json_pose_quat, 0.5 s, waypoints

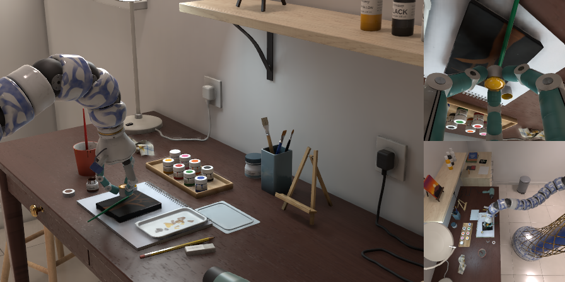R 487 481 65, 4 23 -97, -77 62 11, 21, tips 0 -18 147, 16 10 146, -17 10 146. Camera 997 -959 711, -19 92 -33, 98 19 -2
{"arm": {"position": [0.487, 0.481, 0.065], "rotation": [0.068, -0.424, 0.898, 0.096], "gripper": 0.021, "thumb": [0.000, -0.018, 0.147], "index": [0.016, 0.010, 0.146], "middle": [-0.017, 0.010, 0.146]}}

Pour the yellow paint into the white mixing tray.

{"arm": {"position": [0.568, 0.440, 0.058], "rotation": [0.059, -0.493, 0.862, 0.101], "gripper": 0.006, "thumb": [0.000, -0.016, 0.146], "index": [0.013, 0.007, 0.145], "middle": [-0.014, 0.008, 0.145]}}
